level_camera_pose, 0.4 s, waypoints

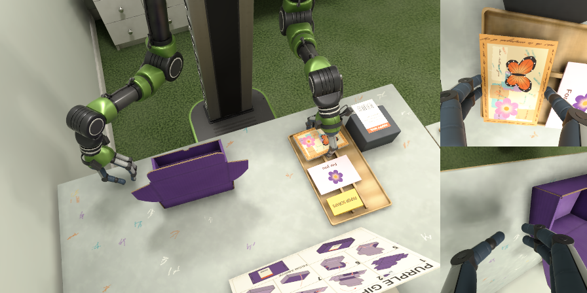R -365 903 383, 48 84 -24, 87 -42 26, 28, tips 0 -24 145, 12 21 146, -12 22 147. L 263 944 518, -1 100 1, 36 1 -93, 98, tips 0 58 145, 12 -57 147, -12 -57 147. Base. Camera 974, -7 88 47, 100 8 0
R409726346548584476587458526028t500500500i500500500m500500500 L566736379499600501536501407098t500500500i500500500m500500500 B500500500

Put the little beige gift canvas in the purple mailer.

L560721379500600501536501407083t500491501i500509501m500508501
